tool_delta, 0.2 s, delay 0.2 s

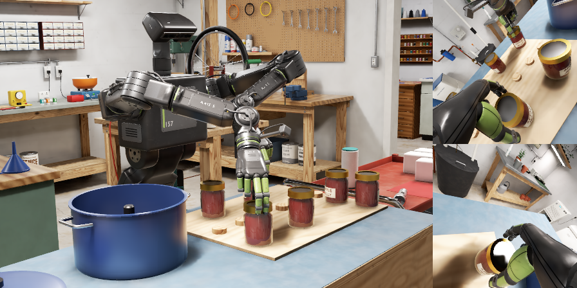R 95 393 1352, -1 100 -1, 9 -1 -100, 87, tips 15 -5 124, 24 97 125, 6 97 125, -10 42 61, -22 39 56. L 109 393 1720, -1 100 0, -43 0 90, 86, tips 15 4 124, 24 -97 125, 7 -98 125, -10 -41 62, -22 -39 57. Base. Camera 1383, 0 17 98, 100 3 0

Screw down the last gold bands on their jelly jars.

R498501501500501415499t500501500i500501500m500500500r500498504l501499502 L502498500500500414499t500500500i499501500m500500500r500500503l501501503 B500500500
